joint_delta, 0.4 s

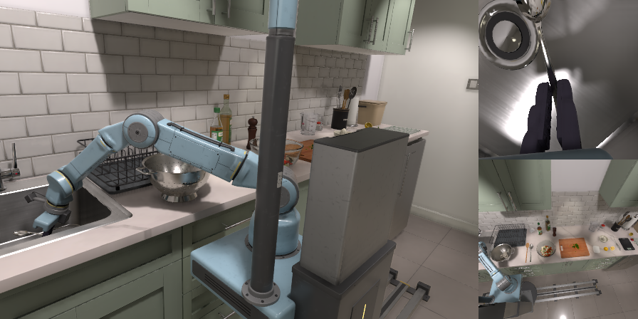R joints -39 64 -1 68 3 31 154, 616 462 808, 25 29 -92, 75 -67 0, 7. Torso joints 513. Base. Camera -441 653 1351, 68 -67 -29, -69 -72 5

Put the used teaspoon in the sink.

R502560506457501477508494 B500500500
